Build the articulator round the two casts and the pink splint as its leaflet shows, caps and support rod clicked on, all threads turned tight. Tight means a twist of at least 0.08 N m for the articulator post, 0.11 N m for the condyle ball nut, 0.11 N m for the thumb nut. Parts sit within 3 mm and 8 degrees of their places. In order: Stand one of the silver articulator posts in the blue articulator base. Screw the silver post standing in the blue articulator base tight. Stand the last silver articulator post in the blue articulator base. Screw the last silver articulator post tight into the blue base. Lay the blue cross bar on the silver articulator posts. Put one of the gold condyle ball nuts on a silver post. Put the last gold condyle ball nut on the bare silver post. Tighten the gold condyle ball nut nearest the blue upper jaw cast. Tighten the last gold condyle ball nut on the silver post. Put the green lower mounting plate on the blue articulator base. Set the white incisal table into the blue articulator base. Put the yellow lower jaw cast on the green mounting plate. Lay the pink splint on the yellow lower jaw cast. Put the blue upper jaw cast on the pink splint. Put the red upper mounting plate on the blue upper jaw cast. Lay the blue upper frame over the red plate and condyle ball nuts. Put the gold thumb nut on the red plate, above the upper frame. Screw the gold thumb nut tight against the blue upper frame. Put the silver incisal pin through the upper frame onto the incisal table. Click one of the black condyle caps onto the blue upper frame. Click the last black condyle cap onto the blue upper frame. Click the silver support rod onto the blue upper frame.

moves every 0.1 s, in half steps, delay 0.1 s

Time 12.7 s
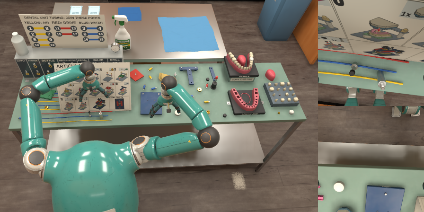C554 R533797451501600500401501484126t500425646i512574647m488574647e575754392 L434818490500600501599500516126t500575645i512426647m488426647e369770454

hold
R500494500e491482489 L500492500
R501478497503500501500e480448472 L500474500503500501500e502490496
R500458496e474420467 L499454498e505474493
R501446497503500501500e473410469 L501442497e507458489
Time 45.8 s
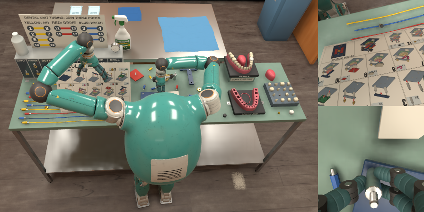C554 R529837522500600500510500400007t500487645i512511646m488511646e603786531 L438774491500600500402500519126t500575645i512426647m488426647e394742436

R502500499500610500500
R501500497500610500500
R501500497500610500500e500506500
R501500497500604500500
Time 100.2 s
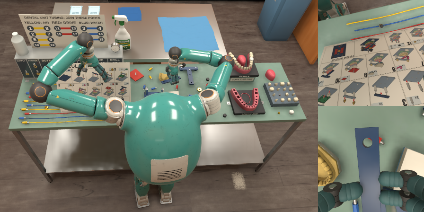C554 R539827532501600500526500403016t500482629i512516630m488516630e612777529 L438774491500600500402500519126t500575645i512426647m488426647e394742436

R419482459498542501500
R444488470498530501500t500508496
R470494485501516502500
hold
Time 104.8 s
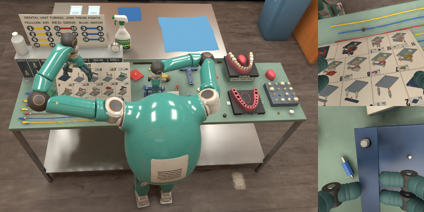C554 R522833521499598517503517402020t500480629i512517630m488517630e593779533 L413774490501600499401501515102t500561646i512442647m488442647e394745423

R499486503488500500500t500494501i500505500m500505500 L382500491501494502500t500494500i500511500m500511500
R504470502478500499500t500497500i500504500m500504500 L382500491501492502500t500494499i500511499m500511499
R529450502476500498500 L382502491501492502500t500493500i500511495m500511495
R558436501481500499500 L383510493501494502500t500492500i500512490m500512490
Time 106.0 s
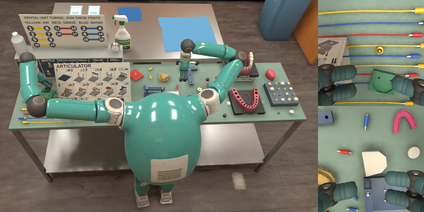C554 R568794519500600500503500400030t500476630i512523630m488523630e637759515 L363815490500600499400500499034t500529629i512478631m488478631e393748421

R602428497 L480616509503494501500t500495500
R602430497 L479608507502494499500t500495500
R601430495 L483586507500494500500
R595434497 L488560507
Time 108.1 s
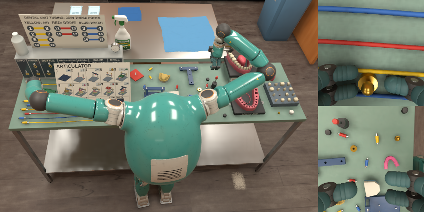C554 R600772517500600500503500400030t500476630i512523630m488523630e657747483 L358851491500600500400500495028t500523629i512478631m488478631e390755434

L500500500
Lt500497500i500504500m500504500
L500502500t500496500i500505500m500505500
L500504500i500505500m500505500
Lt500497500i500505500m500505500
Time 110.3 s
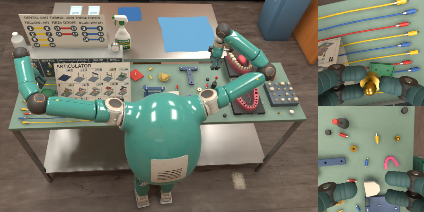C554 R600772517500600500503500400030t500476630i512523630m488523630e657747483 L362792491500600501402500521013t500517629i512487630m488486631e393746423

L596452512498532501500t500496498
L621476514500536500500m500505497
L626494511499534498500i500503498
L623500513499532498500
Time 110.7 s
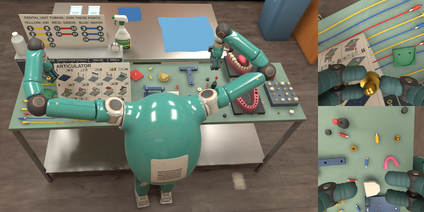C554 R600772517500600500503500400030t500476630i512523630m488523630e657747483 L385785493499600500410499544013t500517629i512487630m488486631e394747421

L624502515499532498500t500497499i500503499
L624504515499532498500
L625502514501532497500
L626502515501532497500
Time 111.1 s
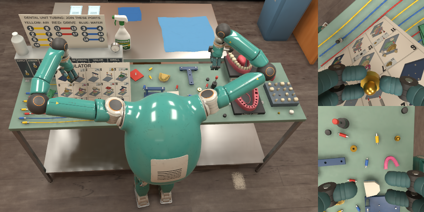C554 R600772517500600500503500400030t500476630i512523630m488523630e657747483 L415785496499600501425499567013t500517629i512487631m488486631e393746425

L626502515499532498500
L626504515498532497500
L626502515498532497500e507482581
L625502514499534498500e517474590
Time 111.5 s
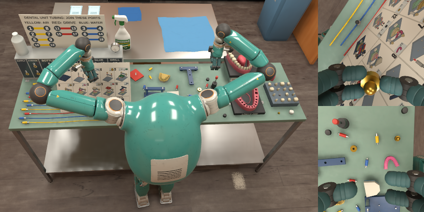C554 R600772517500600500503500400030t500476630i512523630m488523630e657747483 L438786498499600500441500581013t500517629i512487631m488486631e394743440

L625500514501534497500
L624502515501532497500
L625502516499532498500
L624502515499532498500
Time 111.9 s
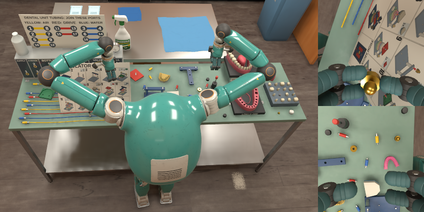C554 R600772517500600500503500400030t500476630i512523630m488523630e657747483 L468786501499600500465500594013t500517629i512487631m488486631e402738463

L625504516499532498500
L620512521501534497500e582482603
L611532533501536497500e582496596
L597552546499536498500e578514589
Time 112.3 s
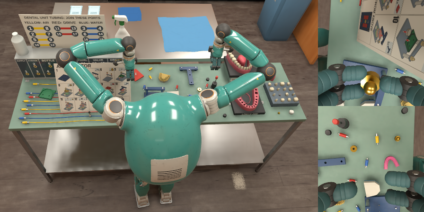C554 R600772517500600500503500400030t500476630i512523630m488523630e657747483 L491789505499600500487500599013t500517629i512487631m488486631e419734486

L579572558499534498500e569536580
L564580565501534497500e559550567
L557588567501532497500
L552586563502530499500
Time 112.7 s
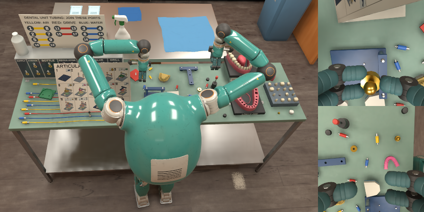C554 R600772517500600500503500400030t500476630i512523630m488523630e657747483 L508808519499600499515501599013t500517629i512487631m488486631e434744501

L540570551502524499500
L528550537502518499500
L513526523
hold
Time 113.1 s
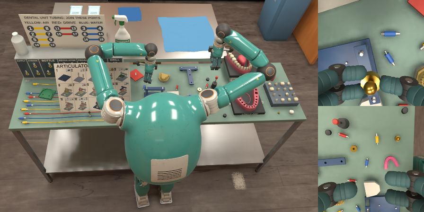C554 R600772517500600500503500400030t500476630i512523630m488523630e657747483 L514816526499600500525500597013t500517629i512487631m488486631e441751507

R500500500 L498502501502500499500
hold
L499502498500494500500
L495508496500464500500
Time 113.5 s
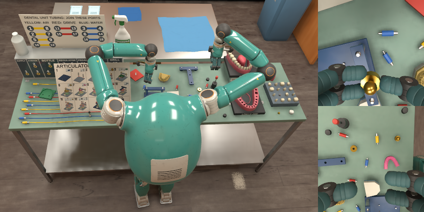C554 R600772517500600500503500400030t500476630i512523630m488523630e657747483 L513817526500600500524500597013t500517629i512487631m488486631e441752507

L492518493500430500500
L491522492500414500500
L491522489500412500500
L491522489500410500500e495492496
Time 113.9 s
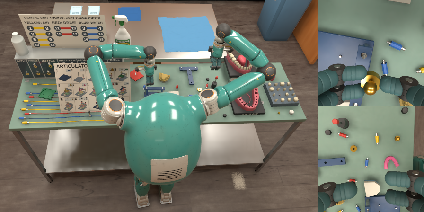C554 R600772517500600500503500400030t500476630i512523630m488523630e657747483 L511822524500600500460500591013t500517629i512487631m488486631e439752507

L491522489500410500500
L492522491500412500500
L492524491498416501500
L493526492498440501500
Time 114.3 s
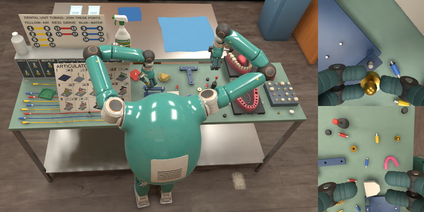C554 R600772517500600500503500400030t500476630i512523630m488523630e657747483 L510826522500600500417500556013t500517629i512487631m488486631e438751506

L495526496500468500500
L499516498499486498500
hold
L500498500500500500500
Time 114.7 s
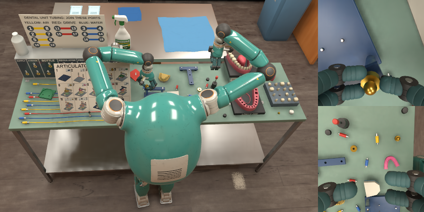C554 R600772517500600500503500400030t500476630i512523630m488523630e657747483 L509830521500600499409501542013t500517629i512487631m488486631e438753506

hold
hold
hold
L501506502
L501510502
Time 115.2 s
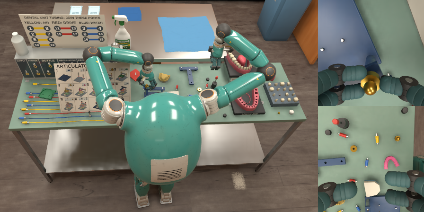C554 R600772517500600500503500400030t500476630i512523630m488523630e657747483 L509830521500600499409500542013t500517629i512487631m488486631e438753506

L500510500
L500510500
hold
hold
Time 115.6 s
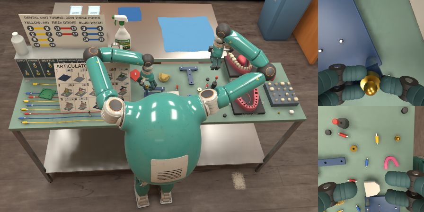C554 R600772517500600500503500400030t500476630i512523630m488523630e657747483 L509832521500600499409500542013t500517629i512488630m488487630e438754507

Li500503498
hold
L501502502500504500500
L501502502502524499500t500496499
L499502503502548499500
L499502503500576500500
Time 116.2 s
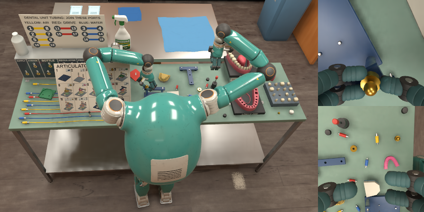C554 R600772517500600500503500400030t500476630i512523630m488523630e657747483 L509832521500600500422500563013t500517629i512487630m488487630e438754507

L499502503500598500500e501504502
L499502503500610500500
L499502503500610500500
L502502503502612499500
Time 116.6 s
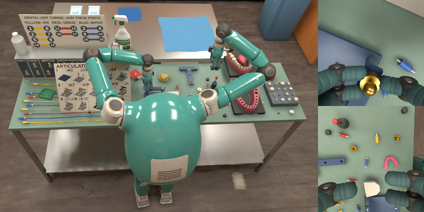C554 R600772517500600500503500400030t500476630i512523630m488523630e657747483 L509832521500600500480500598013t500517629i512487630m488487630e437756507

L502502503502612499500
L501502502500610500500e501504502
L503502501500612500500
L503502501500612500500
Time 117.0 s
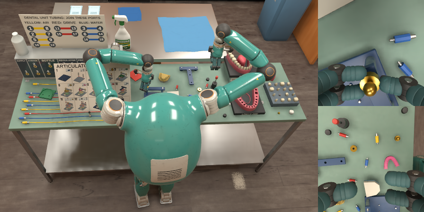C554 R600772517500600500503500400030t500476630i512523630m488523630e657747483 L510832522500600500566500575013t500517629i512487630m488486630e437757507

L503502501500612500500
L502502499500610500500e503504501
L502502499502610499500
L501502497502612499500
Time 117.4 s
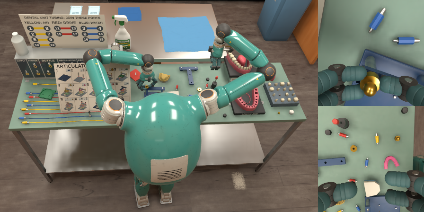C554 R600772517500600500503500400030t500476630i512523630m488523630e657747483 L510832521500600501599500513013t500517629i512487630m488486630e437759507

L501502497500610500500
L501502497500612500500e501504502
L501502497500612500500
L498502497500610500500
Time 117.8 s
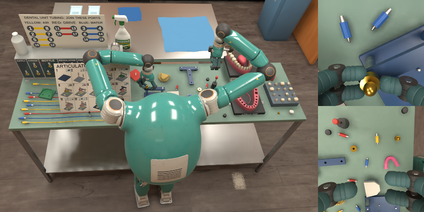C554 R600772517500600500503500400030t500476630i512523630m488523630e657747483 L510832521501600500578500437013t500517629i512487630m488486630e436760507

L498502497501610502500
L498502497500610500500e499502498
L496502498500610500500
L496502498500610500500
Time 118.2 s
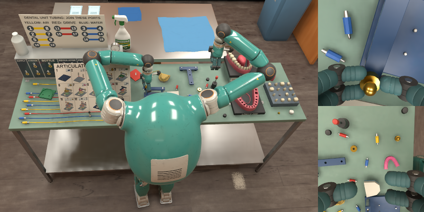C554 R600772517500600500503500400030t500476630i512523630m488523630e657747483 L510832521501600501507500400013t500517629i512487630m488487630e436761507

L496502498500610500500
L496502500500612500500
L496502500500610500500e497500499
L496502500501610502500
